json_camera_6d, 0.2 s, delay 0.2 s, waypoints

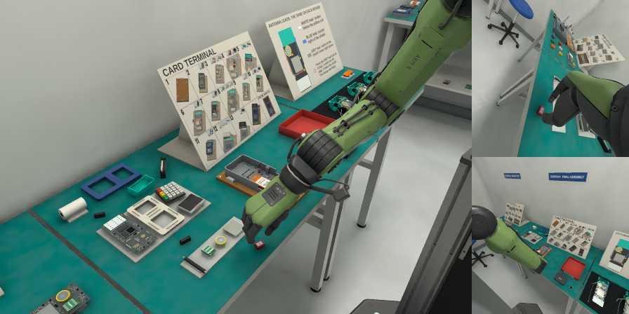R 52 165 784, -14 67 72, -83 31 -45, 15, tips 15 26 124, 15 68 125, 6 43 74, -10 40 66. Base. Camera 1443, 0 -82 -57
{"arm": {"position": [0.052, 0.165, 0.784], "rotation": [0.534, 0.668, -0.518, -0.834, 0.314, -0.454], "gripper": 0.015, "thumb": [0.015, 0.026, 0.124], "index": [0.015, 0.068, 0.125], "middle": [0.006, 0.043, 0.074], "ring": [-0.010, 0.040, 0.066]}, "base": [0.000, 0.000, 0.000]}

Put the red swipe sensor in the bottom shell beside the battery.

{"arm": {"position": [0.052, 0.172, 0.789], "rotation": [0.525, 0.675, -0.518, -0.839, 0.309, -0.448], "gripper": 0.014, "thumb": [0.015, 0.025, 0.124], "index": [0.015, 0.069, 0.125], "middle": [0.006, 0.044, 0.074], "ring": [-0.010, 0.040, 0.066]}, "base": [0.000, 0.000, 0.000]}
